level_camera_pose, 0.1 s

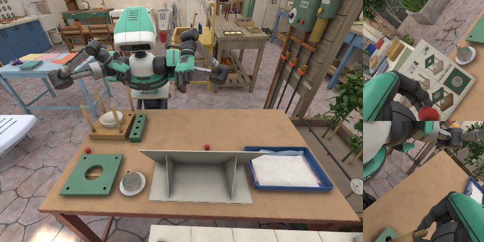R -317 422 860, -1 100 0, 99 1 16, 0, tips 15 36 124, 16 57 125, 7 45 63, -10 43 56, -22 42 51. L -4 370 683, 9 99 -15, 35 11 93, 17, tips 16 -29 124, 24 -60 125, 6 -61 125, -10 -43 56, -22 -42 51. Base. Camera 696, -2 63 77, 100 3 0
R421606465499600500599501516000t500500500i500500500m500500500r500500500l500500500 L499593421509599485535511593017t500500500i500500500m500500500r500500500l500500500 B500500500

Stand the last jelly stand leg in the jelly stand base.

R416607466499600500599501516000t501510496i501490497 L499593421509599485535511593002t501480494i498509497m500511495
